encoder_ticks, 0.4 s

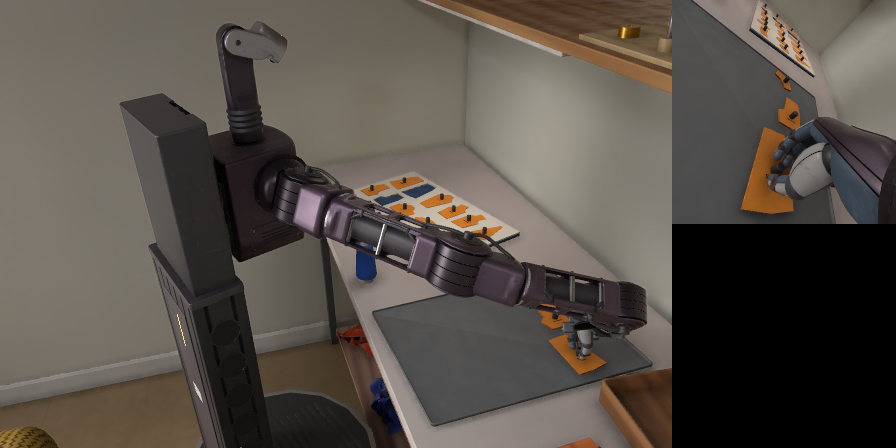R joints 69 71 -89 38 140 -76 -101, 425 -526 23, 1 0 -100, 56 83 0, 15, tips 13 26 104, 20 54 105, 6 53 105, -9 34 55, -18 33 50. Torso joints 569. Base. Camera -346 -1002 782, 43 76 -49, 84 -53 -8
2831,2857,1033,2483,3636,1180,898,15,13,26,104,20,54,105,6,53,105,-9,34,55,-18,33,50,569,0,0,2048

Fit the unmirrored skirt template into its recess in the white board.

2830,2854,1033,2477,3637,1179,896,3,13,32,104,20,47,105,6,47,105,-9,34,55,-18,33,50,569,0,0,2048
